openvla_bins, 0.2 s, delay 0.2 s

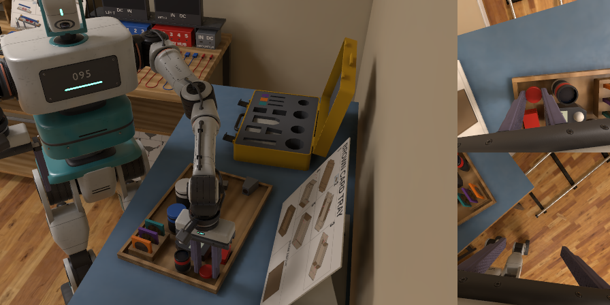R -489 96 1061, 0 80 60, -88 29 -38, 128. L -54 286 1132, 0 80 60, -94 -21 28, 36. Base. Camera 934, 0 -80 -60

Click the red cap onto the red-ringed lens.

128 128 128 128 128 128 255 123 102 110 128 128 128 52 128 128 128
